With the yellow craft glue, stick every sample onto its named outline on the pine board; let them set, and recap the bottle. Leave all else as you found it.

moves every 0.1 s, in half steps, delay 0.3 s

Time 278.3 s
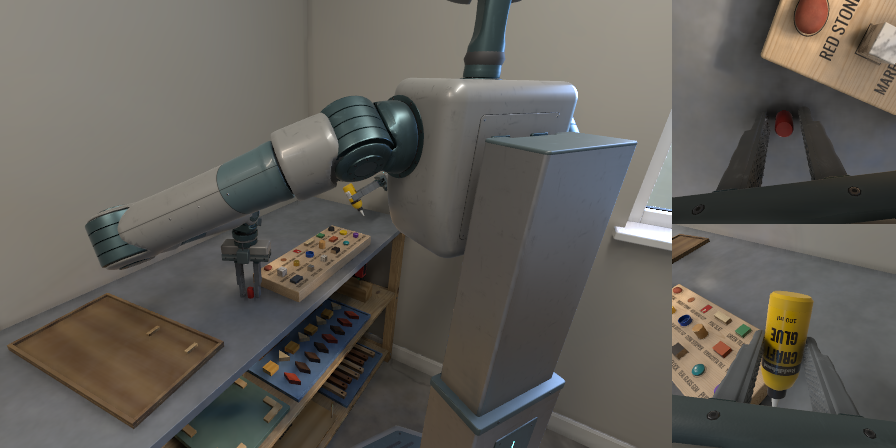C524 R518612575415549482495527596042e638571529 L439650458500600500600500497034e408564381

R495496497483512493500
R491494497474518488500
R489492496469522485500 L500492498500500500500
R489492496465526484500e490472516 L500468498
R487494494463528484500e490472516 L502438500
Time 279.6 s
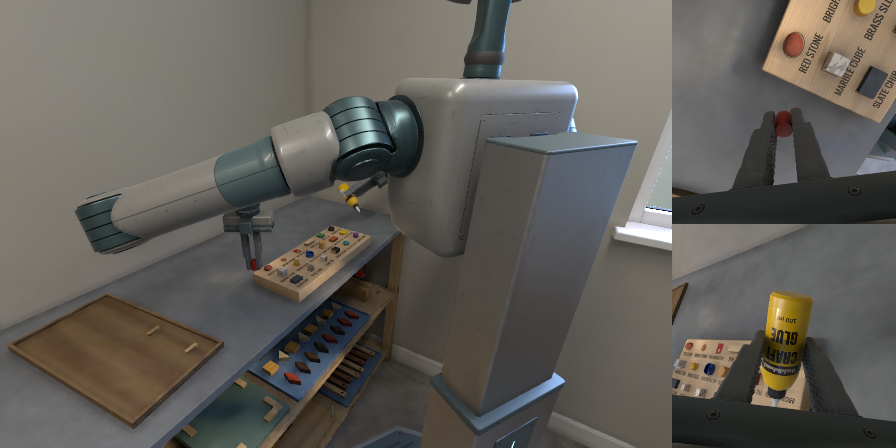C524 R513610573420558484534565568041e636562534 L443627464502600507600497502017e405557382

R489492494462528482500 L587448605539476479500
R489492494463528484500 L585448605539476479500
R488492492461528484500 L585448605539476481500
R489492494461528484500 L583446606539476481500
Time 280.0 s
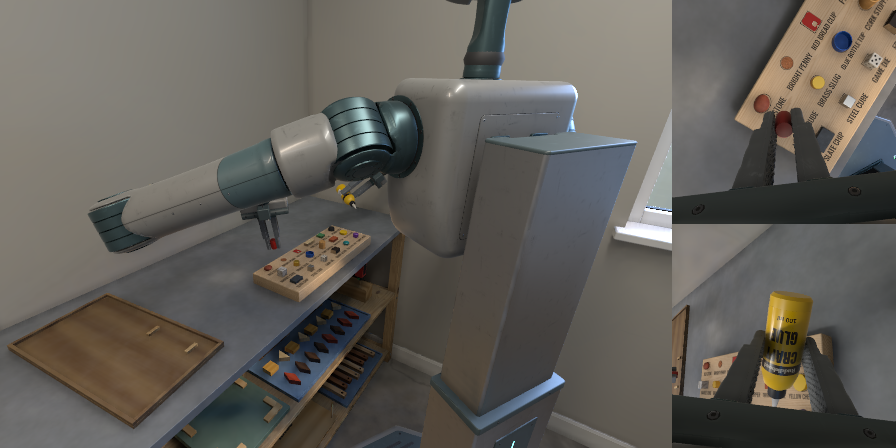C524 R510610573423562483549574546041e633558536 L457618481511596527598485513017e406560388

R488492492461528482500 L585446605539476481500
R489492494462526482500 L582444604539476481500
R487492492462526482500 L582444604539476481500
R487492492463526484500 L580444602541476481500
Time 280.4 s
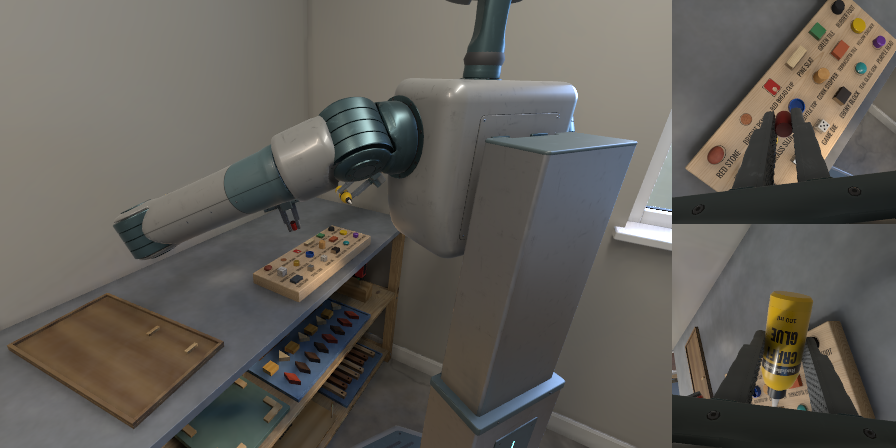C524 R508609572426565481562576520041e630555538 L470609498516586549593471522017e410568397

R487492492463528484500 L580444602541476481500
R488492492463528484500 L580442602541476481500
R488492492465526484500 L578444602539476479500e591576572
R488490492467524485500 L574450601537476482500e597572569
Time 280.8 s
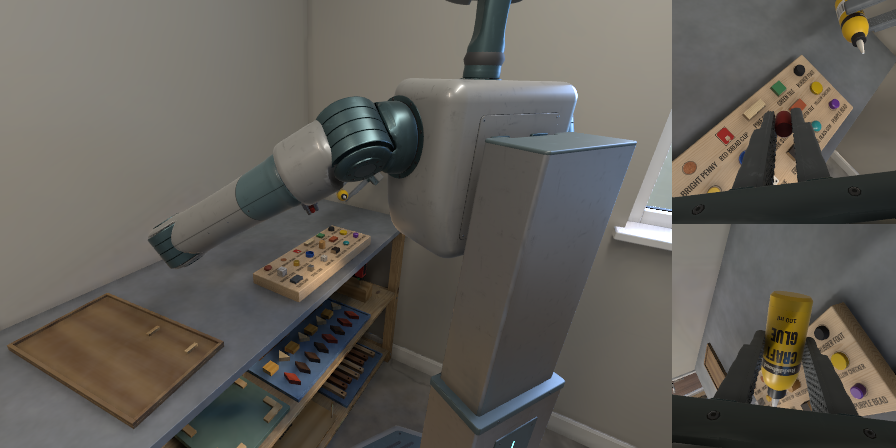C524 R506608571429567477570571494041e625551539 L484601516516571568586456526017e419579408

R491492493474518488500 L561468599532480484500e592560564
R495494493480514491500 L550486593523486490500
L531502578513492494500
L518512558
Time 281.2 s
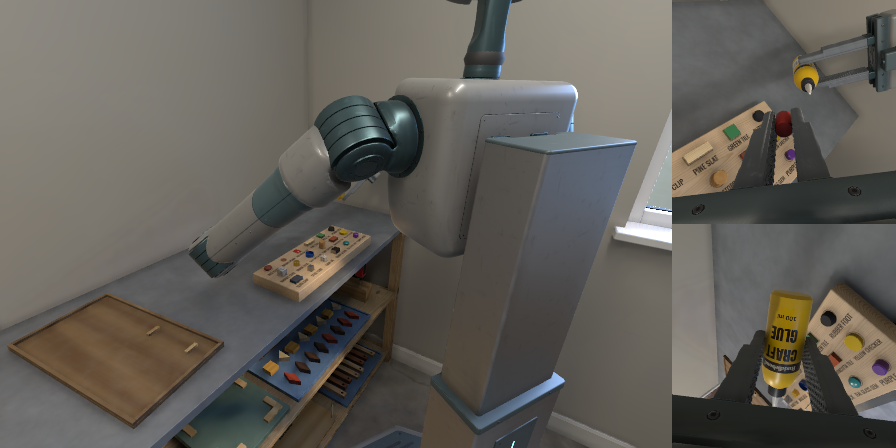C524 R504607570432568474573561469041e621549540 L496592533513553584576441526017e433591419

R500496498 L508510533
hold
hold
hold
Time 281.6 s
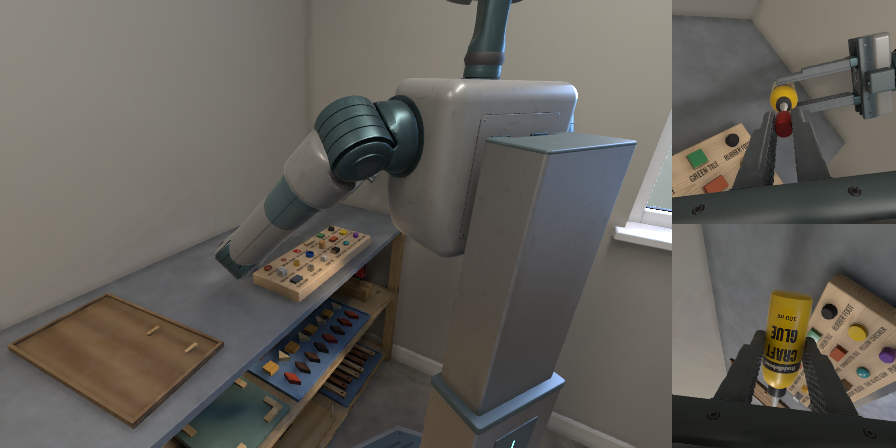C524 R503607570433569472573557462041e619548541 L502593546511546588573436525017e444598427

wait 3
L499500496
hold
hold
L499498496
hold
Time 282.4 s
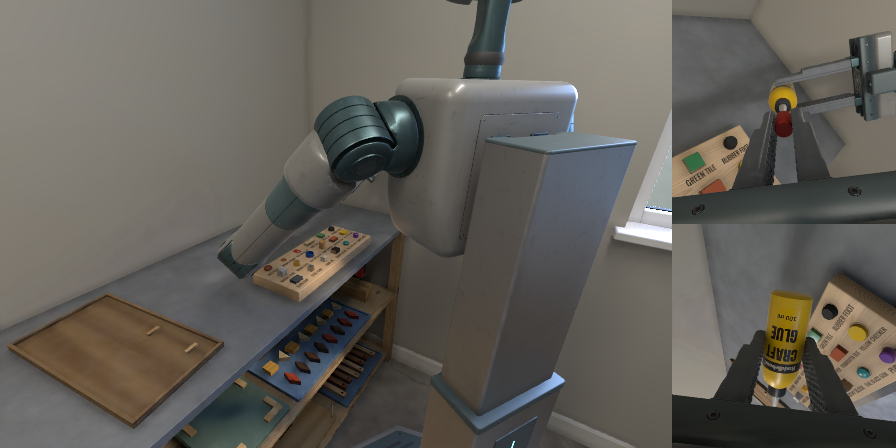C524 R503607570433569473573557462041e619548541 L502593547511546588573436525017e445598428

hold
B500500503
B502501511
R499498496 B504503523
B506505535
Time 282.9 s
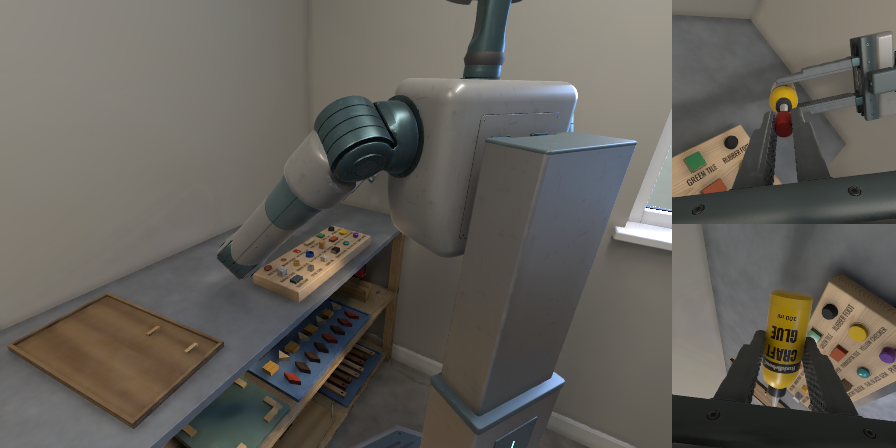C524 R503607570433569472573557462041e619548541 L502593547511546588573436525017e445598428

B507506546
L495498495502500500500 B509507555
B511508563
B511509569
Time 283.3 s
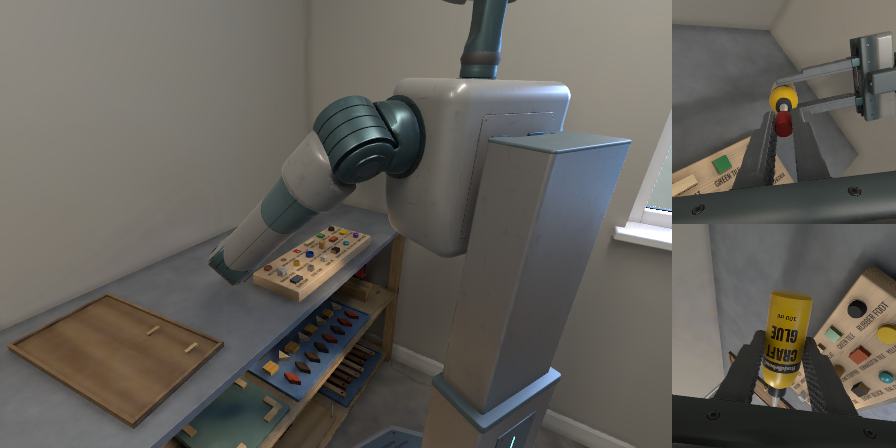C524 R487607565435568467576557468041e608548544 L488593542504546589571436531017e442598421

B512509574
B512510577
B512510578
B512510577
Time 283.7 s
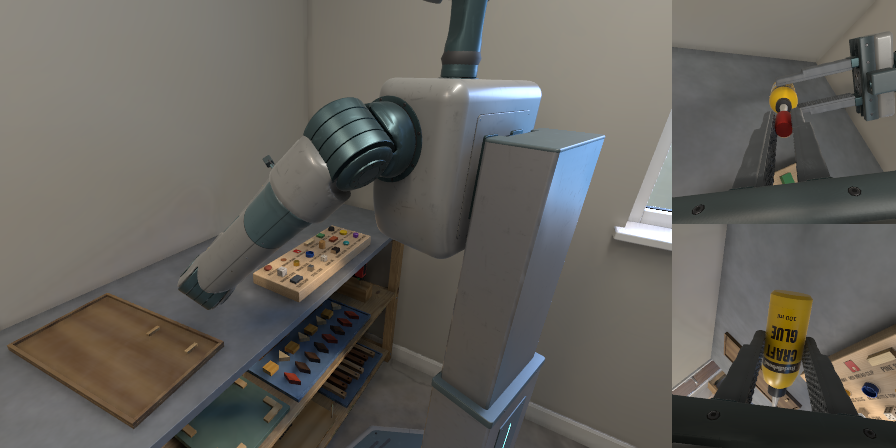C524 R450607549443568455581557484041e574548551 L455593526486546588563436543017e434598399

B512509573
B511509568
B509508561
B508506552
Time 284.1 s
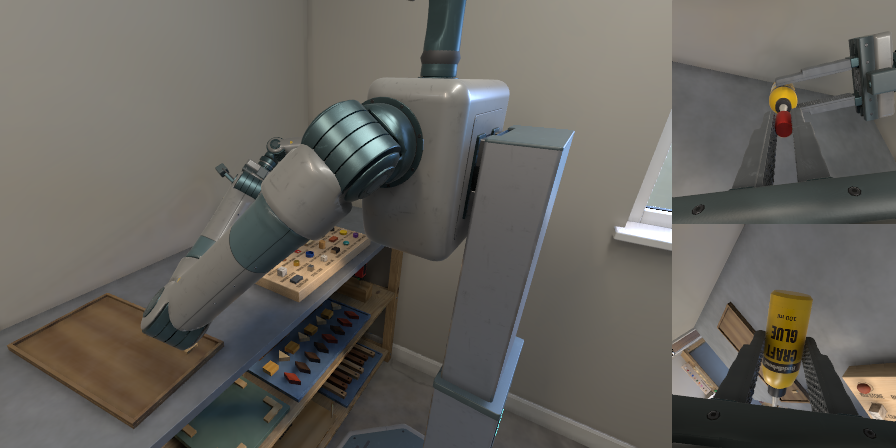C524 R411607520455569443582557503041e532548551 L422593499466546582552436557017e431598371

B507505542
B505504531
B503502519
hold
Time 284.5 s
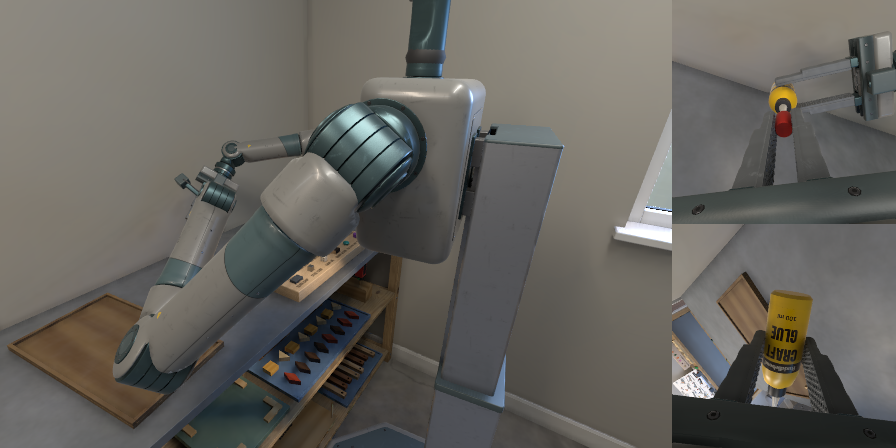C524 R387607492465569436581557517041e499548544 L401593473453546575541436565017e432598348

hold
B500500500
hold
hold
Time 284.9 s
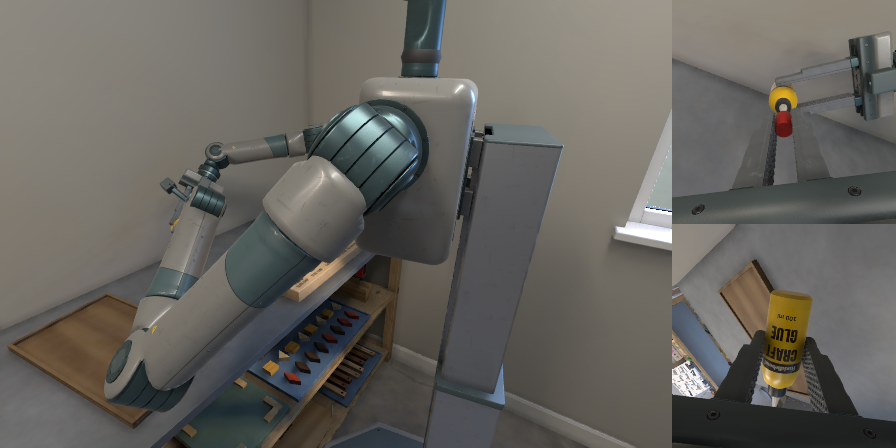C524 R382607484468569435580557521041e487548540 L397593466449546573538436567017e434598340

hold
hold
hold
hold
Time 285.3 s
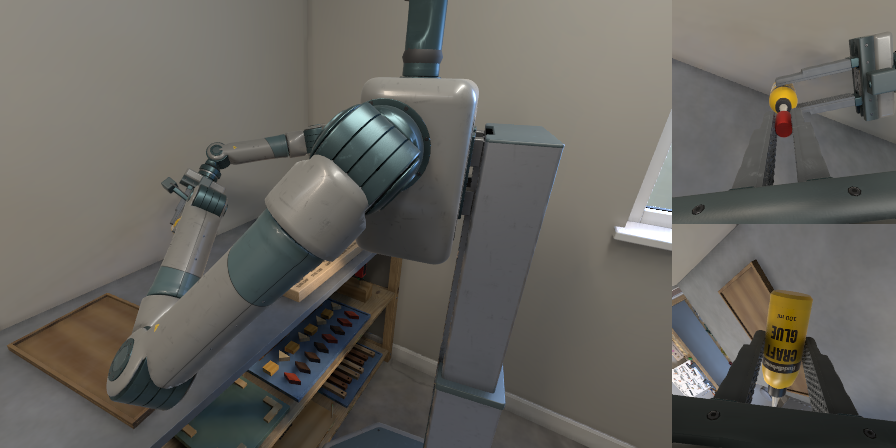C524 R382607485468569434580557521041e487548540 L397593466449546573538436567017e434598340

hold
hold
hold
hold
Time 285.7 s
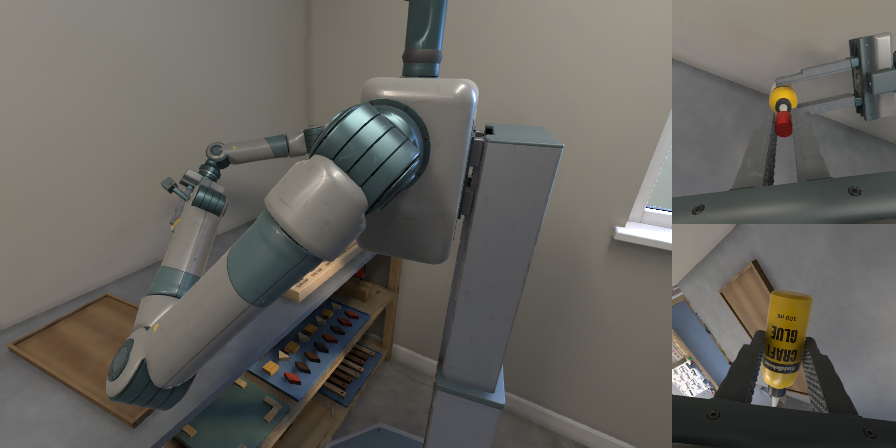C524 R382607485468569434580557521041e487548540 L397593466449546573538436567017e434598340

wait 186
L500500500
L496506511498498500500
L488514522496496499500
L484518527
L484518525
L486516523
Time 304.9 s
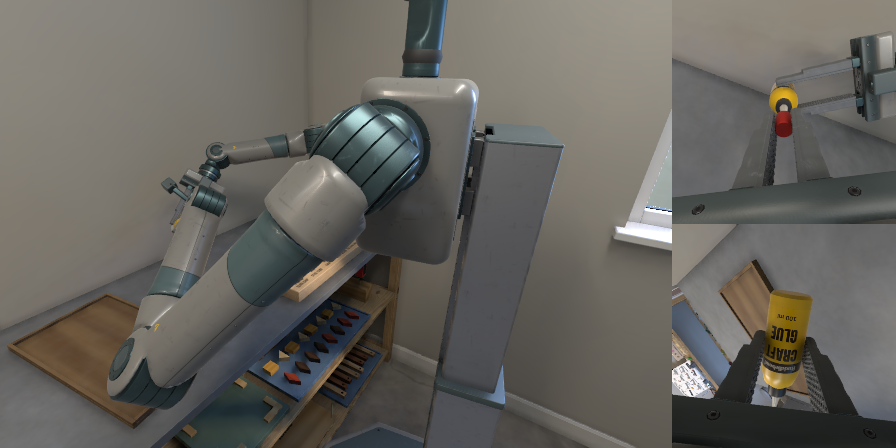C524 R382607485468569435580557521041e487548540 L396594467449546572538436567017e434598341

L485512519
L485512519
L485512521
L485514521
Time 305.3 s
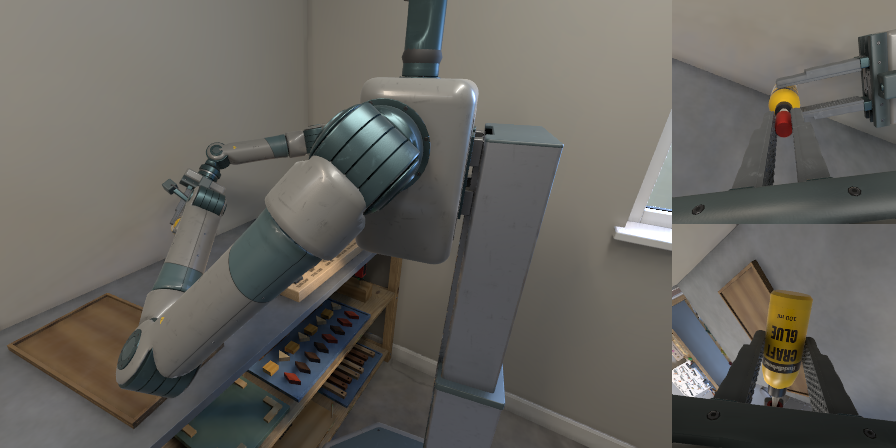C524 R382607485468569434580557521041e487548540 L393597472448548571536437569017e434599346

L485512521
L483514521
L481514521
L483512517
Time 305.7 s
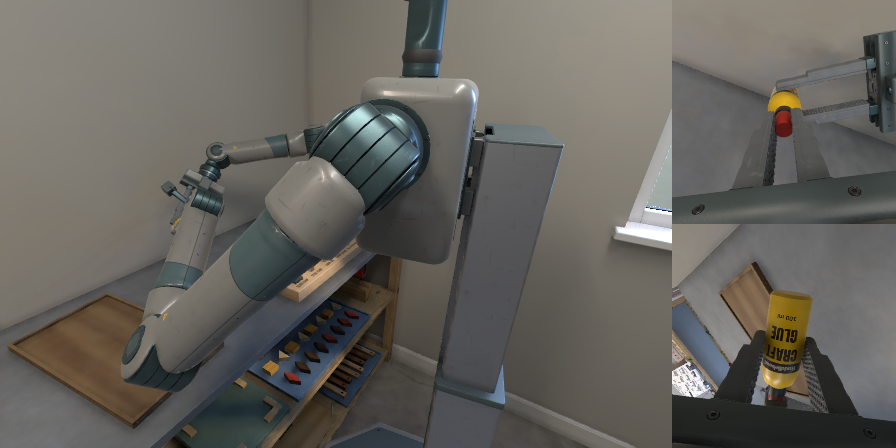C524 R381607486468569435580557521041e488548540 L391599475448547571536437568017e434599348

hold
L488510510
hold
hold
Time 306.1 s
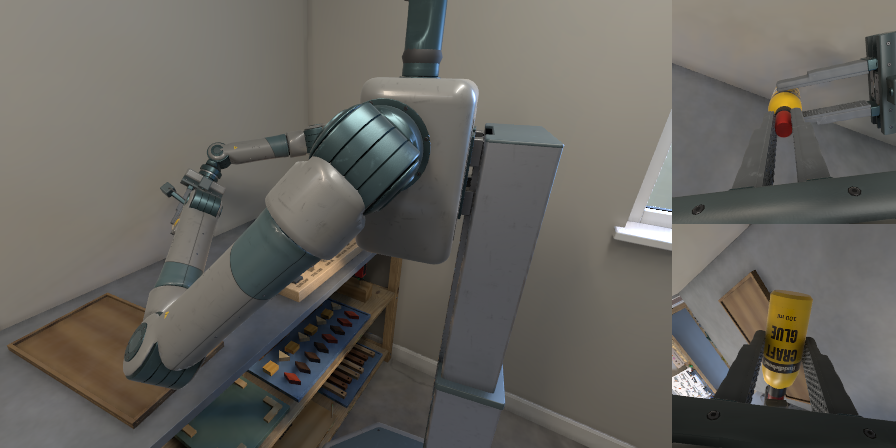C524 R381608488466570437580557520041e488548541 L390600477449547572537436568017e434599350

L498502498
L506494487e493494497
L514486477
L518482475
L515484479
L512490486
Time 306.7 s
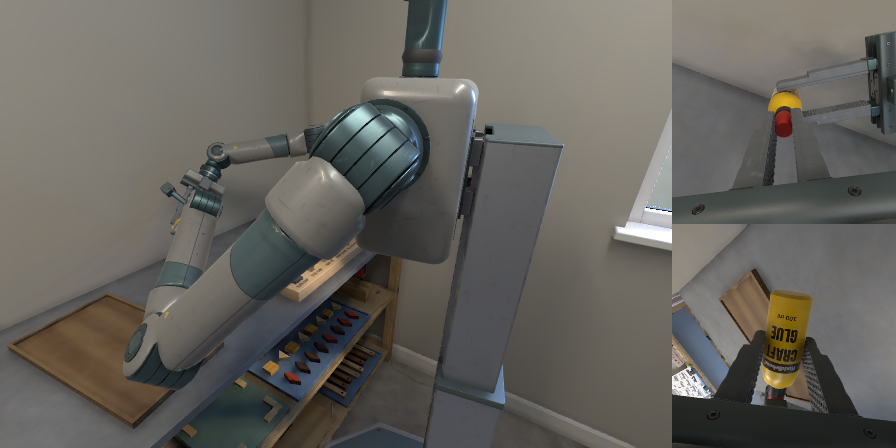C524 R381608487467569436580557520041e488548540 L390600476448547572537437568017e434599349

L509492490
hold
hold
L502498498500500500500
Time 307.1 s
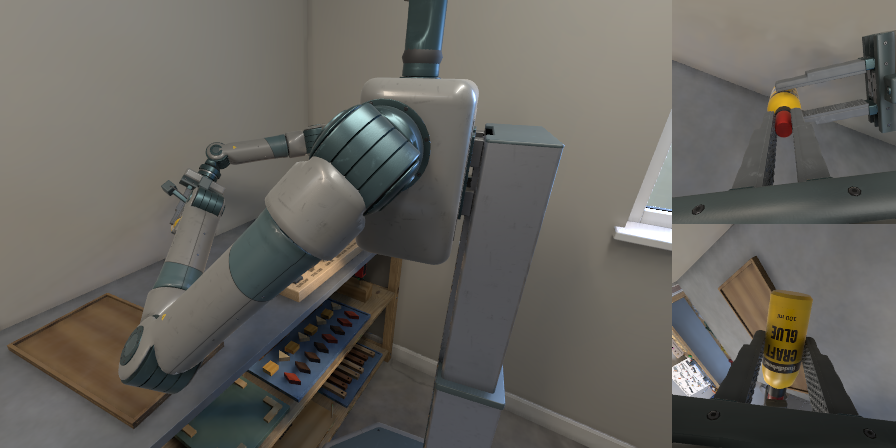C524 R382607484469568434580557521041e487548540 L392598474448547571536437569017e434599348

hold
hold
hold
hold
R500498502 L502498498
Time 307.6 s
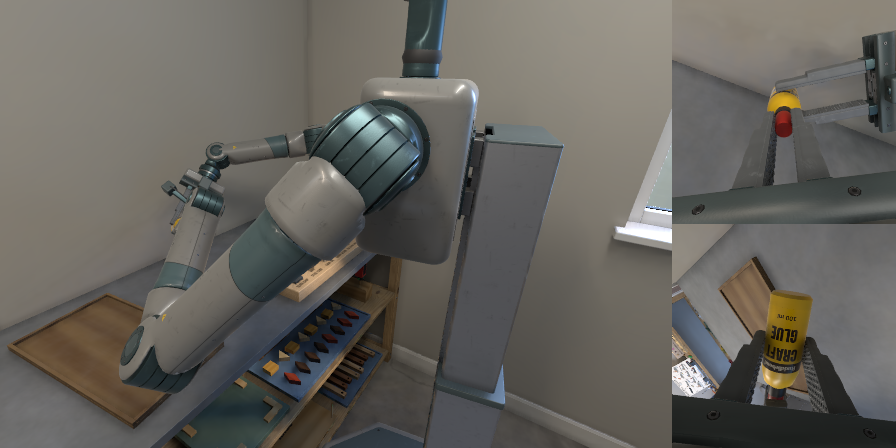C524 R382607484469568434580557521041e487548540 L391599474448547571536437569017e434599348

hold
hold
hold
L502498498500500500500
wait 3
L503498495500500500528
hold
hold
L502496498
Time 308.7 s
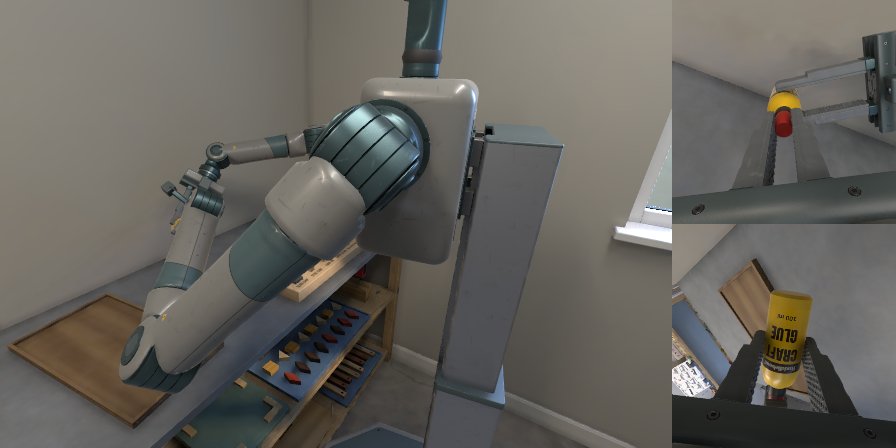C524 R382607484469568434580557521041e487548540 L391599474448547571536437568017e434599348

hold
L515486483
L533470458
L551464439
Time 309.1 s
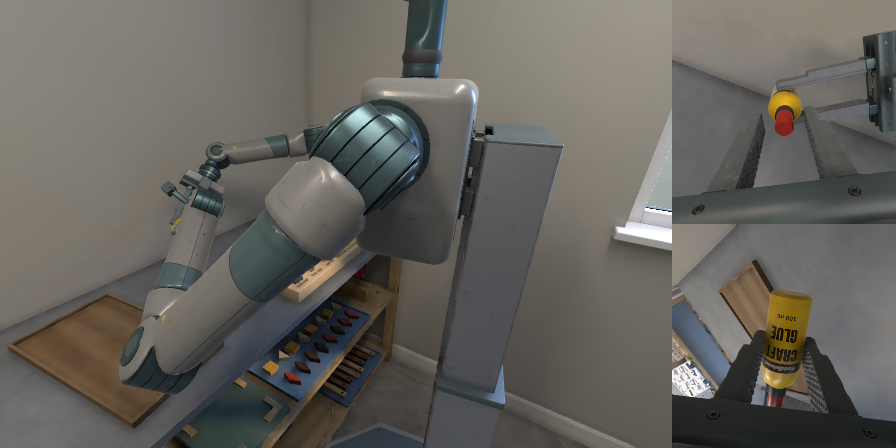C524 R382607485468569435580557521041e488548540 L391599474448547571536437568045e434599348

L559472427
R510504511508498499500 L556490436e514506449
R519514531518494497500 L547504452
R530524556528490495500 L532510470
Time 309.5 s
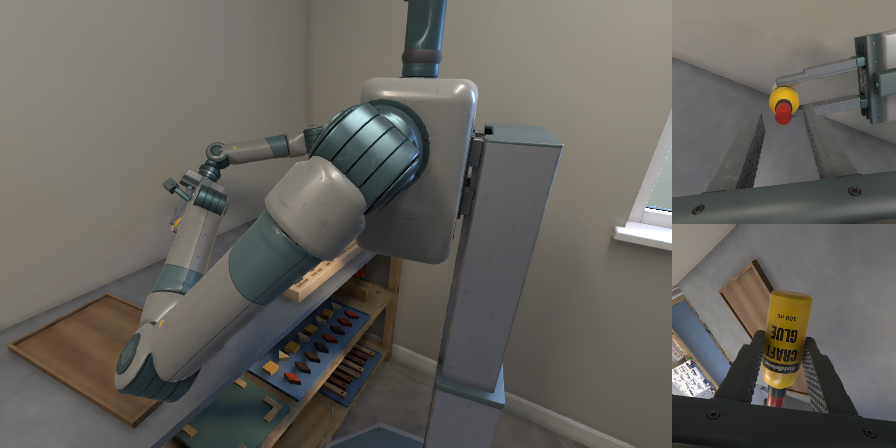C524 R382607485468569434580557521041e487548540 L396595468448547571536437568045e435599344

R539532573537486494500 L518508485
R543538584543484493500
R546538590545482492500
R548540591547482490500
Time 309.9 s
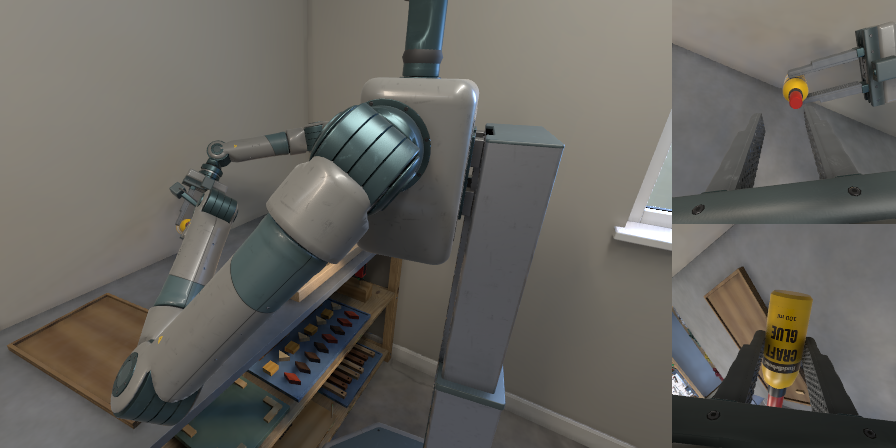C524 R385610490472575441580553529041e488546541 L403595460448547571536437568045e437601336

R548538593547482490500
R548538593547482490500
R546536594547482492500
R546538592547482492500
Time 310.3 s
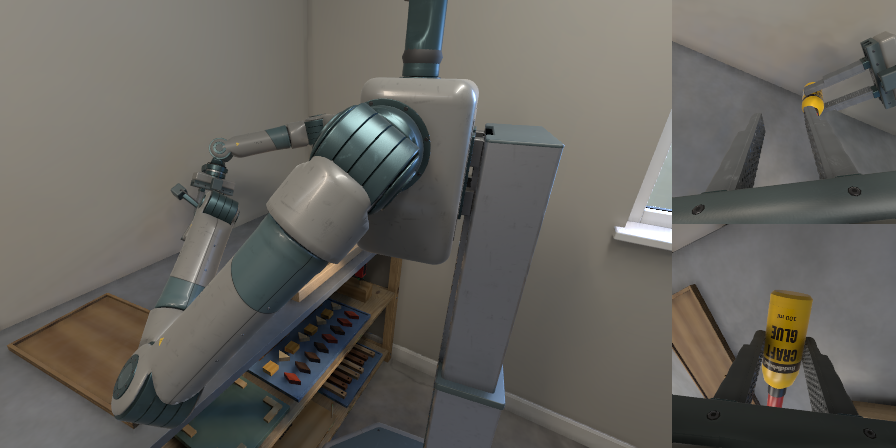C524 R392617505481589460578539549041e489540543 L404596460448547571536437568045e438601335

R543540588547482492500
R537556573539486493500
R525576555528490495500
R514588532516494497500
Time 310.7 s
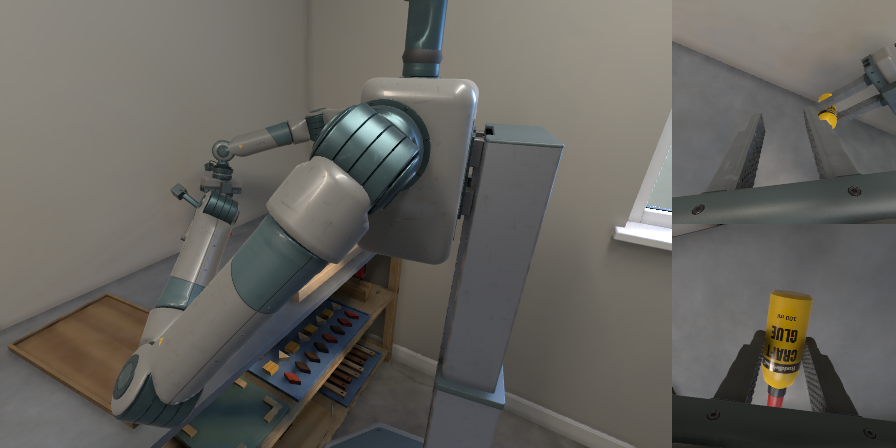C524 R400624521488598483574520565041e489536545 L404596460448547571536437568045e438601335

R504586513
R502570502
R502552498
R502530498
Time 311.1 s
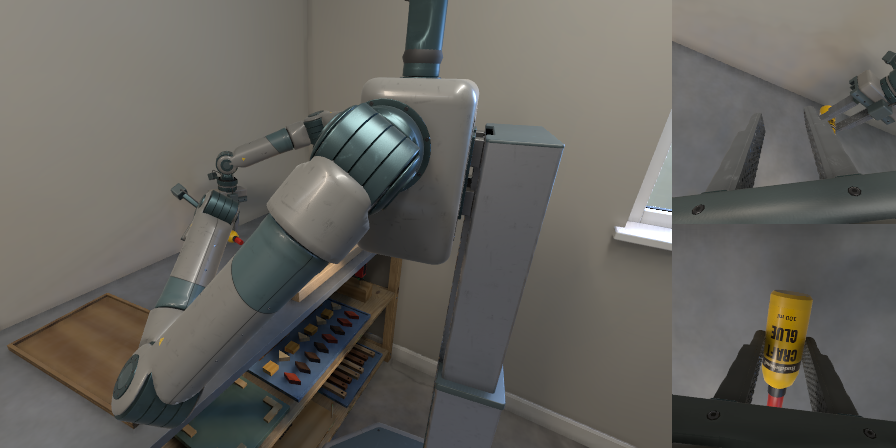C524 R403636529492600497570507571041e489538544 L404596460448547571536437568045e438601335

hold
hold
hold
hold
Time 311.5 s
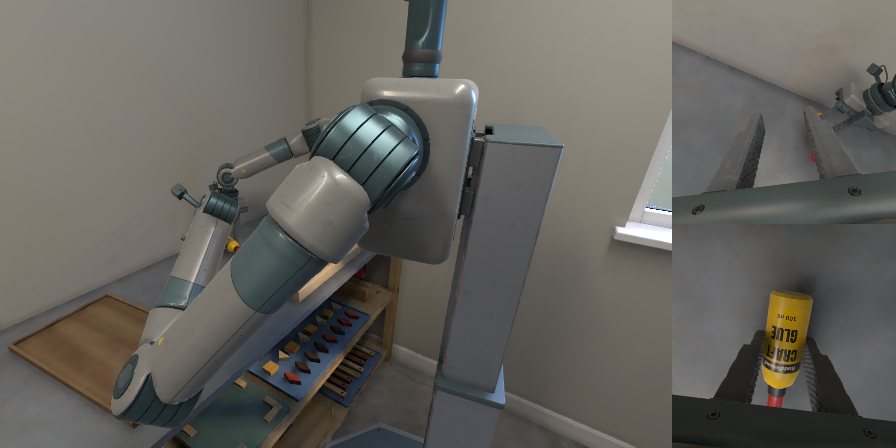C524 R403645530492600498570507571041e487544541 L404596460448547571536437568045e438601336

R502500498
R501504496
R501508496500498500500
R501508496
R502496498500500500500
hold
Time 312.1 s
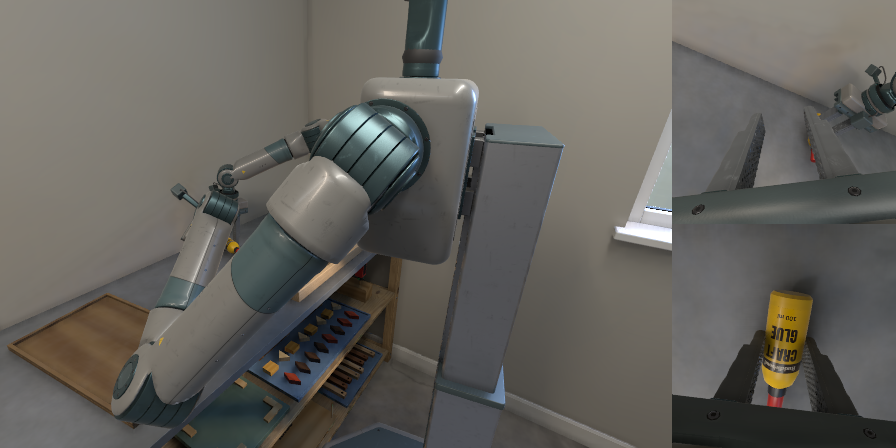C524 R403646530492600498570507571041e487545541 L404596460448547571536437568045e438601335

hold
hold
hold
hold
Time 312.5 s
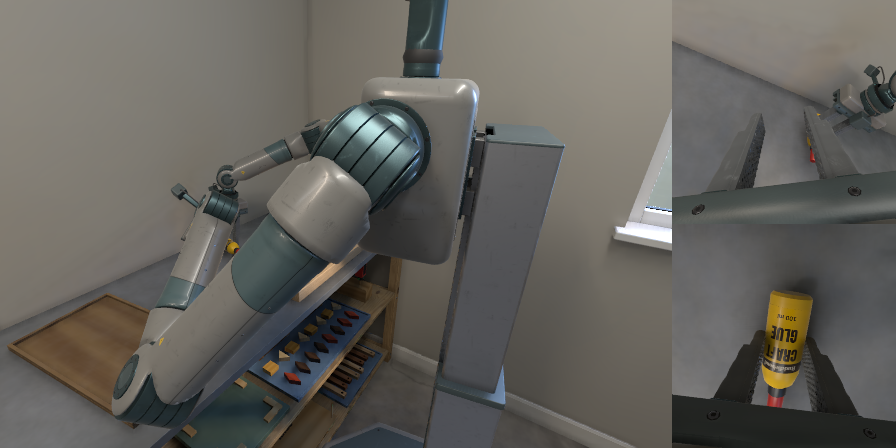C524 R403646529492600498570507571041e487545540 L404596460448547571536437568045e438601335

R504498499500498500519
hold
hold
R502498498
hold
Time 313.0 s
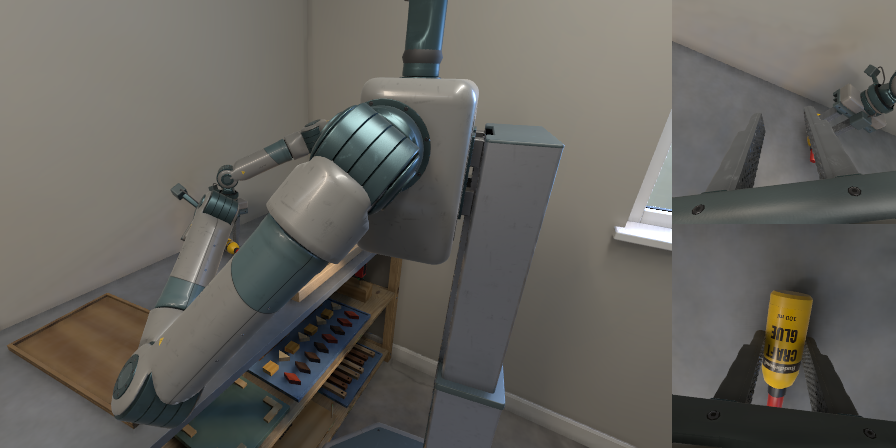C524 R403646529492600498570507571047e487545540 L404596460448547571536437568045e438601335

hold
hold
hold
R502494498
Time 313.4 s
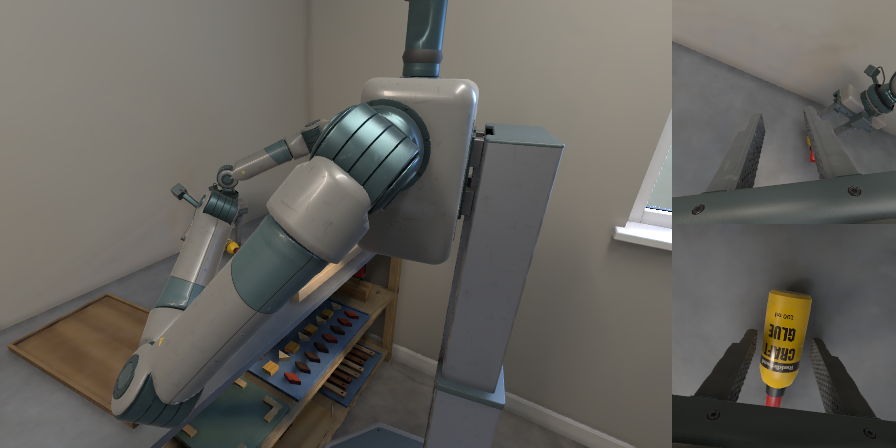C524 R403646530492600498569507572060e487545540 L404596460448547571536437568045e438601335

R504470499
R508440499
R521406494
R538388483
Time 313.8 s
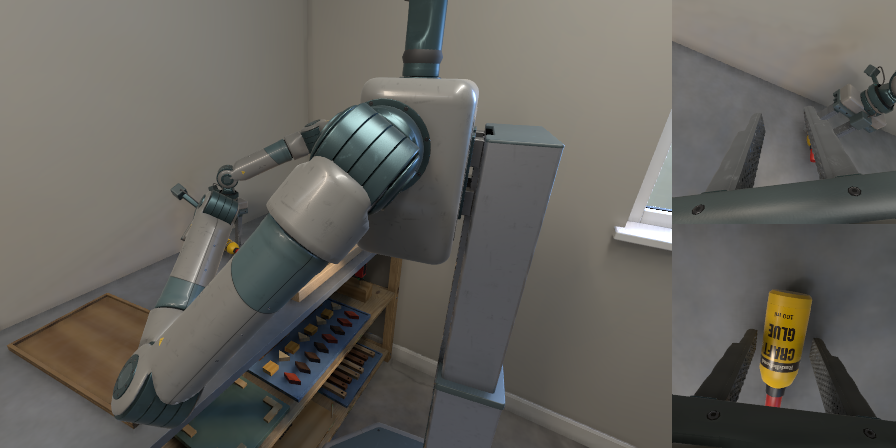C524 R403646529492600498569507572060e487545540 L404596460448547571536437568045e438601335

R553382477
R556390472
R551410475
R539434479
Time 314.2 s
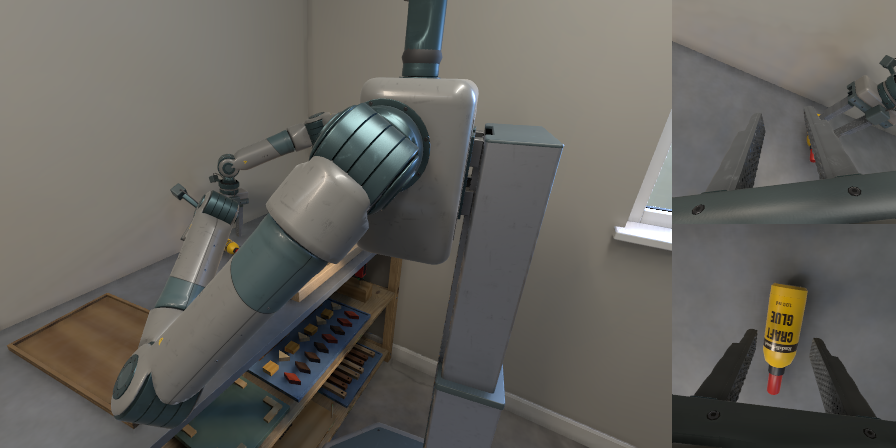C524 R406634529492600498569507572060e491538545 L404596460448547571536437568045e438601335

R524460486
R513478492
hold
hold
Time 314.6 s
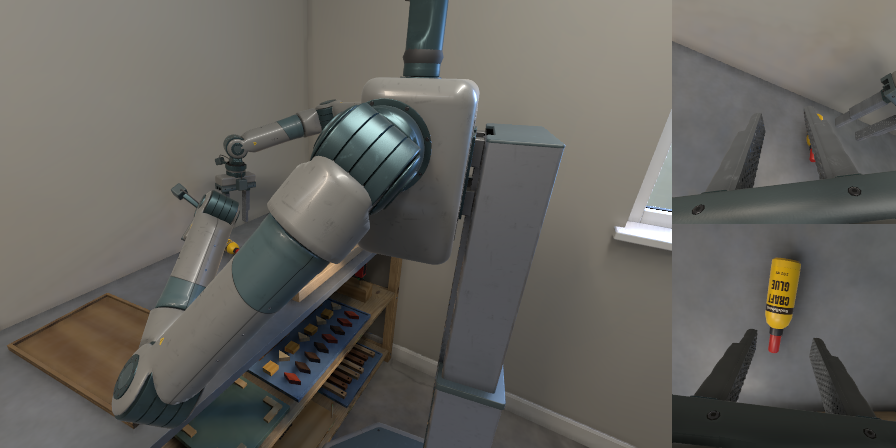C524 R414619525492600498569507572060e498529551 L404596460448547571536437568045e438601335

hold
hold
hold
hold
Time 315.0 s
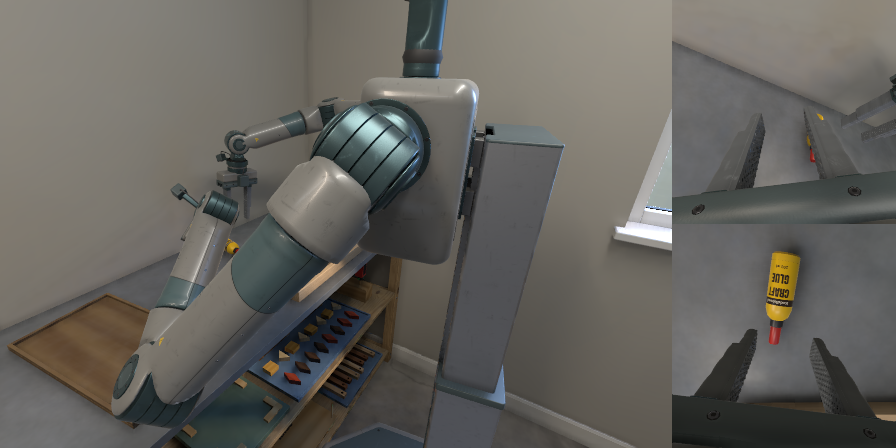C524 R415616524492600498569507572060e499528552 L404596460448547571536437568045e438601335

hold
hold
hold
hold
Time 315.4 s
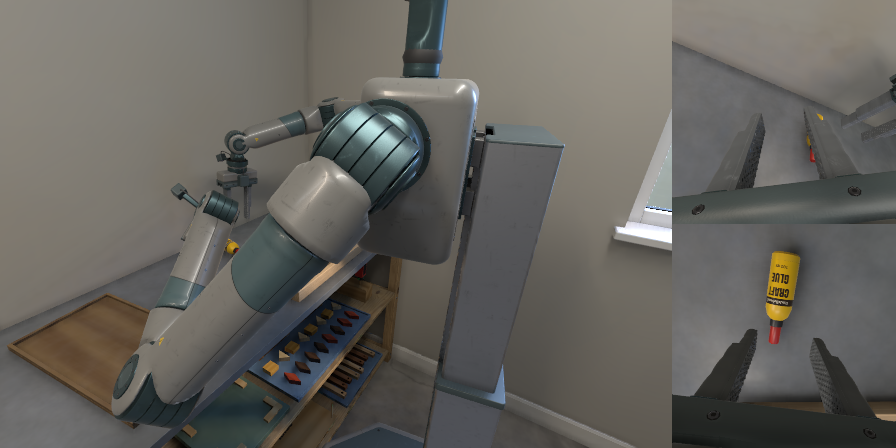C524 R415616524492600498569507572060e499528552 L404596460448547571536437568045e438601336

hold
hold
